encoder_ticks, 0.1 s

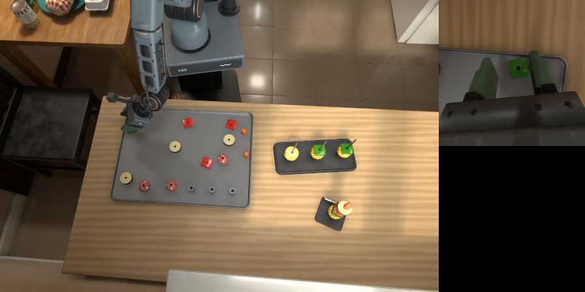R joints 20 28 128 -87 41 -34, 390 -255 917, 2 -71 -71, -100 -3 0, 47. Torso joints 522. Camera 882 50 1865, -35 1 -94, 12 99 -4
2280,2371,3507,1058,2514,1663,47,522

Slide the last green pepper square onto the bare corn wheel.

2295,2384,3495,1057,2519,1668,47,522
